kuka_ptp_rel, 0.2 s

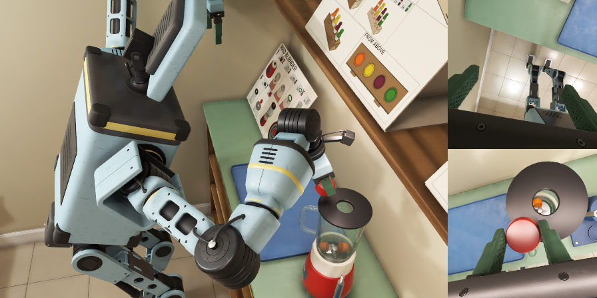R joints 150 71 -94 114 -87 95 50, 476 -378 1156, 42 -5 -91, -13 -99 0, 44. L joints 16 139 38 103 142 -96 37, 380 289 1252, 0 0 -100, 0 -100 0, 110. Torso joints 418. Base. Camera 48 -1000 1889, 20 73 -65, 96 -28 -1

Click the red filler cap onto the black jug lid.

R: PTP_REL {A1 -0.61, A2 0.42, A3 -1.42, A4 -4.97, A5 -1.37, A6 -1.72, A7 -5.43}
R: GRIP(34.3)
L: PTP_REL {A1 0.15, A2 -0.08, A3 0.00, A4 -0.02, A5 0.00, A6 -0.11, A7 -0.03}
